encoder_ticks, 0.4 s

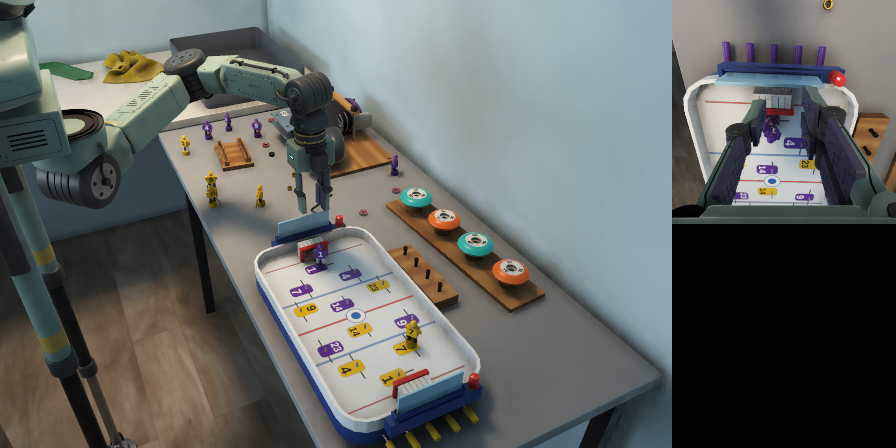R joints -44 100 77 113 -104 -97 17, 654 -102 919, 1 0 -100, 100 4 1, 34. Torso joints 621. Base. Camera 251 -1057 1608, 35 73 -59, 90 -43 0
1542,3185,2928,3334,867,940,2240,34,621,0,0,2048

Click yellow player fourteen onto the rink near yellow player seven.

1371,3135,2930,3399,899,932,2452,34,621,0,0,2048
